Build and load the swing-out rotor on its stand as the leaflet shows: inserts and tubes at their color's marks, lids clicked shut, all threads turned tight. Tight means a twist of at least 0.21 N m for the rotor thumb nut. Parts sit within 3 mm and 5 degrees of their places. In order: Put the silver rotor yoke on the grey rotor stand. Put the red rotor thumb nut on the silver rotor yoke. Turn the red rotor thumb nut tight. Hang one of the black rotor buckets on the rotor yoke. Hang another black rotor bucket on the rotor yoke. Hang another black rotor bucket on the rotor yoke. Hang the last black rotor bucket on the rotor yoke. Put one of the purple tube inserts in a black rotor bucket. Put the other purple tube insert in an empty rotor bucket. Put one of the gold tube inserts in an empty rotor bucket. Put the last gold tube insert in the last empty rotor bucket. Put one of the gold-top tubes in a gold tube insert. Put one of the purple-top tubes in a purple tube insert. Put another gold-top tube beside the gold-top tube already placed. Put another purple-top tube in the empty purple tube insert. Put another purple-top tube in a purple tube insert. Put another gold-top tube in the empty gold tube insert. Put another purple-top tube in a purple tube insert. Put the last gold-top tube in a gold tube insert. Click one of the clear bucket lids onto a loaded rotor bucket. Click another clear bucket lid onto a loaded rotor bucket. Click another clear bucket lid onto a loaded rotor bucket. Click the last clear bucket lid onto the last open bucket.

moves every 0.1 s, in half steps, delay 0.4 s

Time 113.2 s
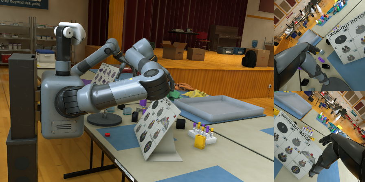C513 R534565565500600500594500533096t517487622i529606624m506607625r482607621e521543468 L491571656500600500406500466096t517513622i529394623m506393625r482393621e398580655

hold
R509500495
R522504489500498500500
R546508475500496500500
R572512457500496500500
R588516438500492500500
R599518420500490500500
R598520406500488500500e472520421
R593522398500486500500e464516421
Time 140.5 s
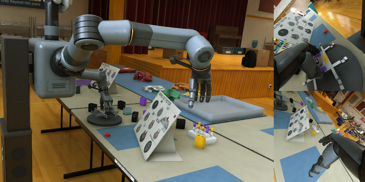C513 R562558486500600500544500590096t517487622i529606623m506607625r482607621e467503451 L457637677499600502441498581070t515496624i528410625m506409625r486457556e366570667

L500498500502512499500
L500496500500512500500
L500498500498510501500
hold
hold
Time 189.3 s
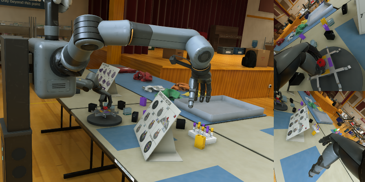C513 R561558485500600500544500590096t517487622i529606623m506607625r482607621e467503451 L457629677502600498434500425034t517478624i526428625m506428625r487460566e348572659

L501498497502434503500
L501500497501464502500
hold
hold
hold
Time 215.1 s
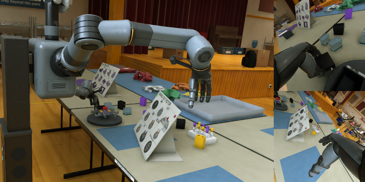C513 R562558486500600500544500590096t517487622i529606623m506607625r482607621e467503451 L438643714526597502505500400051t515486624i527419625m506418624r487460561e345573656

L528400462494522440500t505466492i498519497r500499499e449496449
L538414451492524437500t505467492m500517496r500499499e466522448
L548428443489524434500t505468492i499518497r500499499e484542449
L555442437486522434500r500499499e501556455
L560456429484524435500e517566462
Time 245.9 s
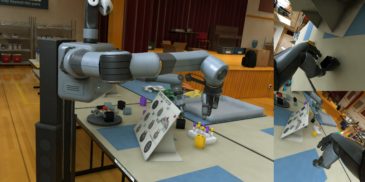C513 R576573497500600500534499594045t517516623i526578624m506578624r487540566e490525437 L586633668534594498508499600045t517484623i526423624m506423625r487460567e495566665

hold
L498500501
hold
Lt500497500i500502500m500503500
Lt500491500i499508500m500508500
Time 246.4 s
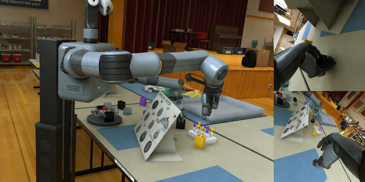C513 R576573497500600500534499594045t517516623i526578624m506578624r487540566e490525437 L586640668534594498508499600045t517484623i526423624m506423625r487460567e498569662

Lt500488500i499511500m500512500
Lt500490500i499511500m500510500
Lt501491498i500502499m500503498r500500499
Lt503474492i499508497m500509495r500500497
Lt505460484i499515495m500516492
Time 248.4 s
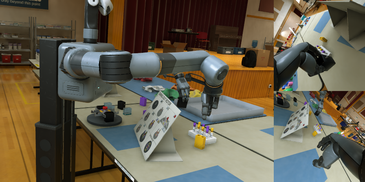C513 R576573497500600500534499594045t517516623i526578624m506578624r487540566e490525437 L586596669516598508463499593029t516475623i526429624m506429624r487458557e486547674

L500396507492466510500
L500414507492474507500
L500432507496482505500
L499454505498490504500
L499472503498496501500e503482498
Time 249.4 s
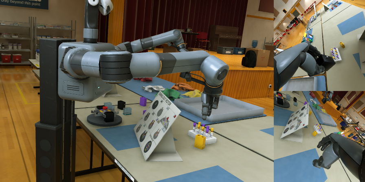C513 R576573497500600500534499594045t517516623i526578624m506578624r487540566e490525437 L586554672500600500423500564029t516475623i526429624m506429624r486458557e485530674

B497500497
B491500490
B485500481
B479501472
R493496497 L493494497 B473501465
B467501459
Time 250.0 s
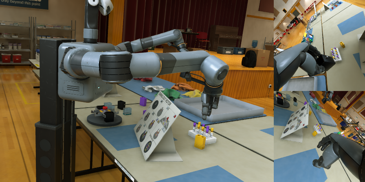C513 R576573497500600500534500594045t517516623i526578624m506578624r487540566e487525437 L586554671500600501423499564029t516475623i526429624m506429624r487458557e485530674

B462502454
L498500501 B456502446
R496498500 L497498499 B451503441
B447503437
B444504431
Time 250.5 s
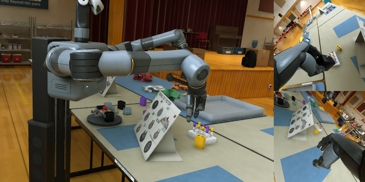C513 R557573486500600500544499590045t517516623i526578624m506578624r487540566e464525436 L586554659500600501430499571029t516475623i526429624m506429624r486458557e485530672

B441504428
R498500501 L500500500 B437505425
B435505423
B434505421
B433505420
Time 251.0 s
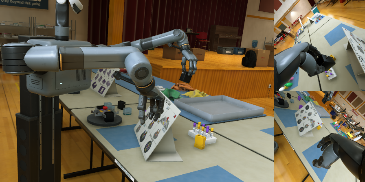C513 R513573470500600500563499578045t517516623i526578624m506578624r487540566e411525443 L580554631500600501448499586029t516475623i526429624m506429624r487458557e486530668

B432505419
B432506418
B431506418
B433506420
B435505424
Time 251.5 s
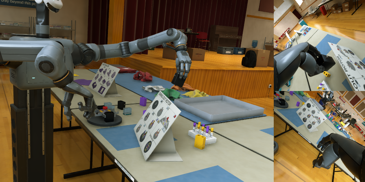C513 R451573465501600500583499555045t517516623i526578624m506578624r487540566e346525470 L564554599500600501476499597029t516475623i526429624m506429624r486458557e485530662

B437505426
Lt507461483m500522492r500499500 B439505428
B444504433
L503500501 B448504439
B451503443
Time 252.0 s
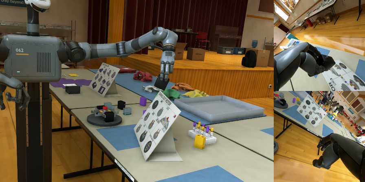C513 R389573480501600500596499527045t517516623i526578624m506578624r487540566e291525517 L537553573501600501507499600029t516475623i526429624m506429624r487458557e482530657

B455503447
B461503454
R502500499 B466502460
R502500496 B472502469
L503502498 B477502476
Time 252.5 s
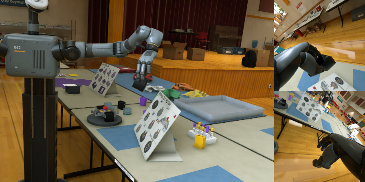C513 R344573507501600500600499501045t517516623i526578624m506578624r487540566e258525568 L511554558501600500533499595029t518475623i526429624m506430625r486457556e479530654

B483501483
R503502498 L503500501 B490501492
R503502498
B500501502
B501501508
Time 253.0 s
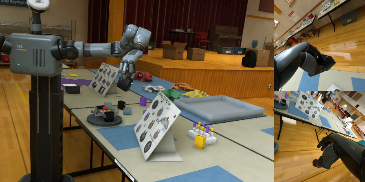C513 R320573527501600500599499486045t517516623i526578624m506578624r487540566e245525601 L494554553501600500547500588029t518475623i526429624m506430625r486457556e476530652

B500501515
L499498503 B500501524
R503496505 L501498506 B500501533
L503500505t504461483 B500501541
R504500500 L504500502 B500501547
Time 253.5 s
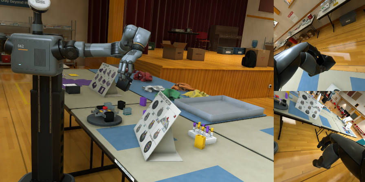C513 R322573529501600500599499486045t517516623i526578624m506578624r487540566e246526602 L495554556501600500546499589029t518475623i526429624m506430625r486457556e477530656

L503500501 B500501553
B500501558
B499501563
B499501569
R501498502 L500498504 B499501573
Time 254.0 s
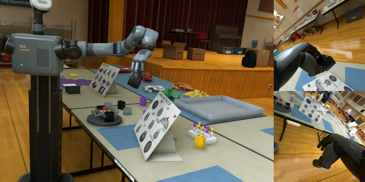C513 R344573527501600500600499501045t517516623i526578624m506578624r487540566e260526586 L511554579501600500533499594029t517475623i526429624m506429625r486457556e478530677

B499501577
B499501580
B499501582
B499501583
B499501583
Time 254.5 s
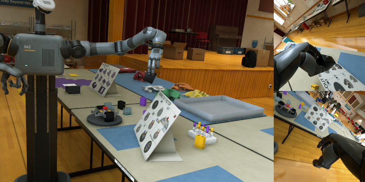C513 R377573529501600500597499523045t517516623i526578624m506578624r487540566e280526569 L529554618501600500511500599029t517475623i526429624m506429625r486457556e476530703

B499501583
L498498501 B499502583
B499502581
R498500501 B499502579
B499502576
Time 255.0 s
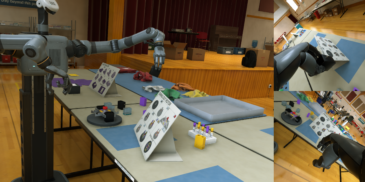C513 R421573545500600500586500552045t517516623i526578624m506578624r487540566e316526553 L538554675500600501480500598029t517475623i526429624m506429625r486457556e462530740

B499502572
B499502567
B499502563
L498498497 B499502558
B499502551
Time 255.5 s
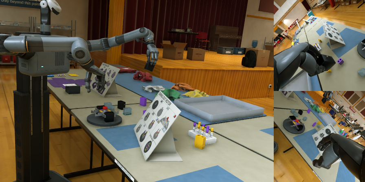C513 R457573572500600500566500575045t517516623i526578624m506578624r487540566e355526549 L530554732500600501452500587029t517475623i526429624m506429625r486457556e437531771

L501498497 B500502544
R498500497 B500502537
B499502530
B499502522
L498498497 B500502516
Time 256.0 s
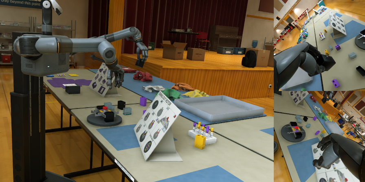C513 R478573600500600500547500588045t517516623i526578624m506578624r487540566e384526553 L512554771500600501433500574029t517475623i526429624m506429625r486457556e413531788

R498498497 L500498496 B500502508
Lt503461483i498521494m500521491
hold
hold
hold
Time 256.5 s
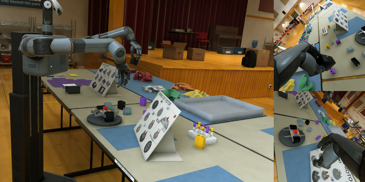C513 R485573614500600500537500593045t517516623i526578624m506578624r487540566e396526558 L501554788500600501425500567029t517475623i526429624m506429625r486457556e401530794

hold
L499500498 B500500500
L494504490
L487512475500502500500
L476524452502510499500
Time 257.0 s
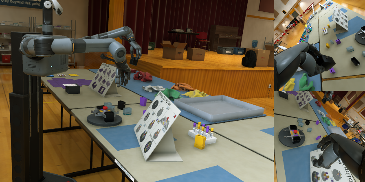C513 R485573614500600500537499593045t517516623i526578624m506578624r487540566e396526558 L501554788500600501425500566029t515475623i526430624m506429625r486457556e401530794

L463534431504520495500t507461483
L456542415505536492500e471542506
L451546406507552491500e476534503
L451544406507562489500e484534500
L453544409505568485500e490528499
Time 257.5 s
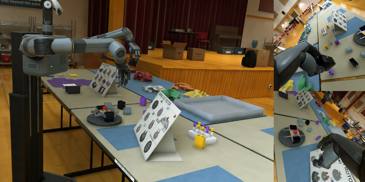C513 R485573614500600500537500593045t517516623i526578624m506578624r487540566e396526558 L498557782500600501427499569029t515475623i526430624m506429625r486457556e398534795

L454542416504572484500e496526498
L455540422501574483500e502524496
L456540424499576482500e507522496
L458540422497574483500e513518495
L458540422495574484500e517518494
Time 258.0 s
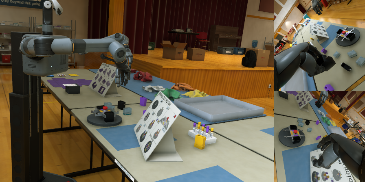C513 R485573614500600500537499593045t517516623i526578624m506578624r487540566e396526558 L486569758513599505468499595029t516475623i526429624m506429625r486457556e392545796

L457540421492574484500e519518493
L456544419489572486500e525518492
L456544415488566488500e532514490
L454548411489558490500
L451552403490550492500
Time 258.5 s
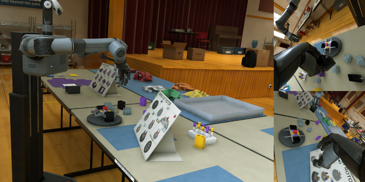C513 R485573614500600500537499593045t517516623i526578624m506578624r487540566e396526558 L475580737528596490536499593029t516475623i526429624m506429625r486457556e394550795

L449552400492532495500
L448554398496516498500
L444556396497506499500
L447556396
L450556402
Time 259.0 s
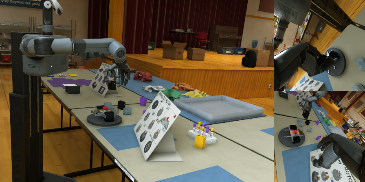C513 R485573614500600500537500593045t517516623i526578624m506578624r487540566e396526558 L462594712525590465582499557029t516475623i526429624m506429625r486457556e403556791

L456552412
L463544427
L470536443
L480526463
L488516479
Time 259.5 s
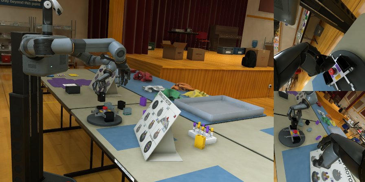C513 R485573614500600500537500593045t517516623i526578624m506578624r487540566e396526558 L447611681522590462587500549029t516475623i526429624m506429625r486457556e412569782

L495506491
L499502498
hold
hold
hold
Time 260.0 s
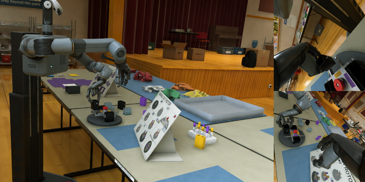C513 R485573614500600500537499593045t517516623i526578624m506578624r487540566e396526558 L441619670523589462587500550029t516475623i526429624m506429625r486457556e414575777

L503502501
L505504501
L505506501
L503508501
L500510500
L498510501
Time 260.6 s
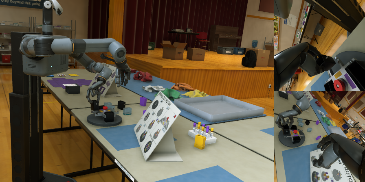C513 R485573614500600500537499593045t517516623i526578624m506578624r487540566e396526558 L441619670523589461586500550029t516475623i526429624m506429625r486457556e414576777

L497508502499500498500
L498506504
L498508504
L500510500501500502500
L502514496507500503500
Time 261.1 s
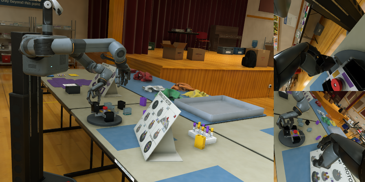C513 R485573614500600500537499593045t517516623i526578624m506578624r487540566e396526558 L442622670523589461586500550029t516475623i526429624m506429625r486457556e413577777

L505514492512500504500
L503508493509500504500
L501502497
hold
hold
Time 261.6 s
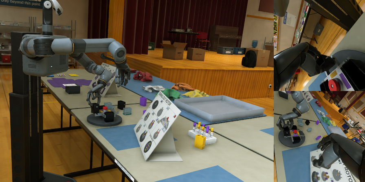C513 R485573614500600500537499593045t517516623i526578624m506578624r487540566e396526558 L442625670522590463586499550029t516475623i526429624m506429625r486457556e414577776

hold
hold
L501502497504500502500
L502508496508500505500
L504518495506500506500
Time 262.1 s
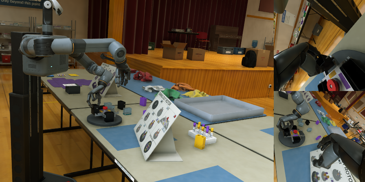C513 R485573614500600500537499593045t517516623i526578624m506578624r487540566e396526558 L442626670521592467586499550029t516475623i526429624m506429625r486457556e416578774

L502528496505500504500
L501530497
L500526500
L498520501
L498512501
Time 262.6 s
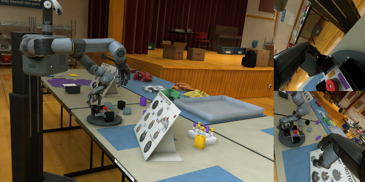C513 R485573614500600500537499593045t517516623i526578624m506578624r487540566e396526558 L443628669518594470586499550029t516475623i526429624m506429625r486457556e418579771

hold
hold
L500502500t505469489i499516496m500517494
Lt502489498i500505499m500506499
L500500500t500501500i500499500m500499500
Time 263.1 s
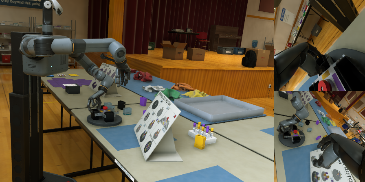C513 R485573614500600500537499593045t517516623i526578624m506578624r487540566e396526558 L443635669517594471586499550029t516475623i526429624m506429625r486457556e417581770

Lt500501500i500499500m500499500
Lt500501500i500498500m500498500
Lt500502500i500498500m500498500
Lt500507500i501495500m500495500r500501502
Lt500510500i501493500m500493500r500501505
Lt500510500i500496500m500496500r500501505
Lt500510500i500499500m500500499r500501505
Lt500510500i500502500r500501505
